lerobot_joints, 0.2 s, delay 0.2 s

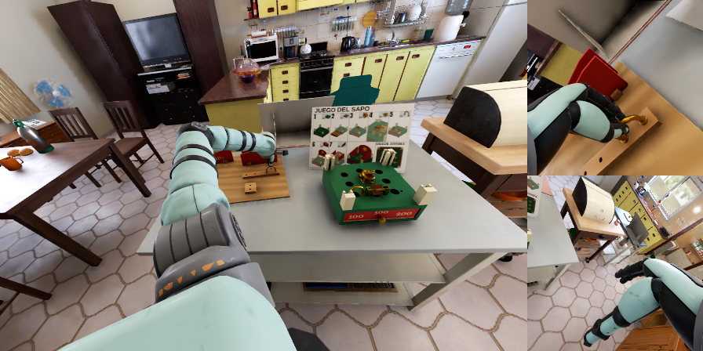R joints 144 65 -85 95 -112 111 -155, 445 -120 534, 0 0 -100, 100 0 0, 81, tips 13 -10 103, 18 89 104, 3 90 105. L joints 14 97 -39 78 76 -51 92, 384 716 64, 0 0 -100, -40 -92 0, 4, tips 13 -31 104, 17 -47 105, 3 -47 105. Torso joints 240. Base. Head 64 36. Camera 99 81 576, 27 72 -63, 89 -44 -12
{"right_j1.pos": 143.7, "right_j2.pos": 65.2, "right_j3.pos": -84.8, "right_j4.pos": 95.3, "right_j5.pos": -111.9, "right_j6.pos": 111.4, "right_j7.pos": -155.1, "right_grip.pos": 100, "right_thumb_x.pos": 12.6, "right_thumb_y.pos": -10.3, "right_thumb_z.pos": 103.3, "right_index_x.pos": 17.8, "right_index_y.pos": 89.0, "right_index_z.pos": 104.3, "right_middle_x.pos": 3.4, "right_middle_y.pos": 89.6, "right_middle_z.pos": 105.3, "left_j1.pos": 14.1, "left_j2.pos": 97.5, "left_j3.pos": -38.9, "left_j4.pos": 78.1, "left_j5.pos": 76.4, "left_j6.pos": -50.9, "left_j7.pos": 92.4, "left_grip.pos": 4, "left_thumb_x.pos": 12.9, "left_thumb_y.pos": -30.9, "left_thumb_z.pos": 104.5, "left_index_x.pos": 17.5, "left_index_y.pos": -46.9, "left_index_z.pos": 105.4, "left_middle_x.pos": 3.4, "left_middle_y.pos": -47.1, "left_middle_z.pos": 105.4, "t1.pos": 240.1, "forward.pos": 0.0, "left.pos": 0.0, "turn_left.pos": 0.0, "pan.pos": 64.0, "tilt.pos": 36.2}

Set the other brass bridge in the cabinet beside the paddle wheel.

{"right_j1.pos": 143.7, "right_j2.pos": 65.3, "right_j3.pos": -84.8, "right_j4.pos": 95.4, "right_j5.pos": -111.9, "right_j6.pos": 111.4, "right_j7.pos": -155.1, "right_grip.pos": 100, "right_thumb_x.pos": 12.6, "right_thumb_y.pos": -10.3, "right_thumb_z.pos": 103.3, "right_index_x.pos": 17.8, "right_index_y.pos": 89.0, "right_index_z.pos": 104.3, "right_middle_x.pos": 3.4, "right_middle_y.pos": 89.6, "right_middle_z.pos": 105.3, "left_j1.pos": 13.7, "left_j2.pos": 100.2, "left_j3.pos": -38.4, "left_j4.pos": 79.8, "left_j5.pos": 78.4, "left_j6.pos": -51.1, "left_j7.pos": 92.2, "left_grip.pos": 0, "left_thumb_x.pos": 14.0, "left_thumb_y.pos": -41.7, "left_thumb_z.pos": 100.7, "left_index_x.pos": 17.3, "left_index_y.pos": -40.3, "left_index_z.pos": 103.3, "left_middle_x.pos": 3.3, "left_middle_y.pos": -42.2, "left_middle_z.pos": 103.5, "t1.pos": 240.2, "forward.pos": 0.0, "left.pos": 0.0, "turn_left.pos": 0.0, "pan.pos": 63.9, "tilt.pos": 36.2}
